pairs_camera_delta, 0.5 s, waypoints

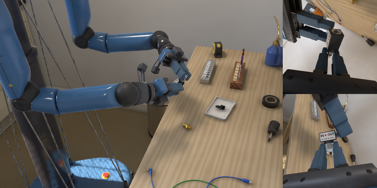R 126 -17 1090, 77 -8 64, 53 -49 -70, 20. L 153 -66 1089, 36 67 -65, 82 11 56, 15. Camera 769, -6 -81 -59

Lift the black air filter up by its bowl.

R: position x=+0 y=+0 z=+0 rotation rx=+0.4 ry=-0.5 rz=-0.5 grip=-20 | L: position x=-2 y=+2 z=+3 rotation rx=-0.9 ry=+0.3 rz=+1.1 grip=-10
